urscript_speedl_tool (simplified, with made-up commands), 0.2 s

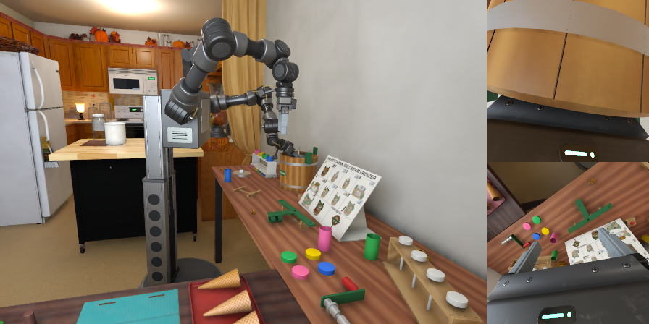R 150 107 1045, 0 100 0, 4 0 100, 110. L 337 331 1626, 79 57 22, -26 -1 97, 34. Base. Camera 519, 1 22 98, 100 -3 0

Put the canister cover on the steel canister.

right: speedl(in_tool([0.000, 0.000, 0.000, 0.00, 0.00, 0.00]), a=5)
right: rq_move(0)
left: speedl(in_tool([0.001, -0.001, -0.003, 0.00, 0.00, 0.00]), a=5)
left: rq_move(165)
set_base([0.000, 0.000, 0.00])
